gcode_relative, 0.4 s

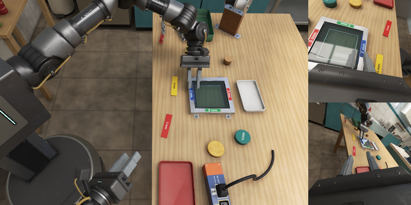R 495 212 166, -13 95 -30, 65 31 69, 40. L 461 624 36, 44 -56 -71, -79 -62 0, 24. Camera 662 93 767, -32 42 -85, 79 62 1

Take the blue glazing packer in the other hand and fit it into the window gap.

T2 G91 G1 X-3.8 Y3.9 Z24.3 A0.0 B0.0 C0.0 S23.7
